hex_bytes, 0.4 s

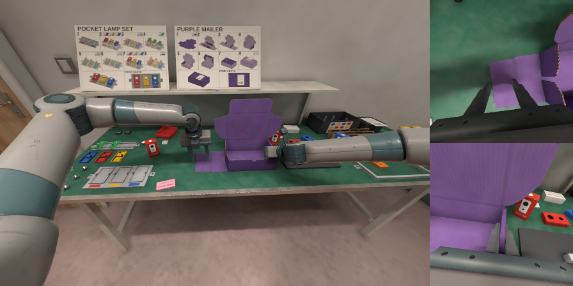R 281 468 608, -4 58 81, 100 0 5, 9. L -71 468 542, 7 97 22, 100 -9 4, 60. Base. Camera 493, 0 57 82, 100 0 0

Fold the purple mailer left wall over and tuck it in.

8017FE805800800800F048308568768028017F2878800800800
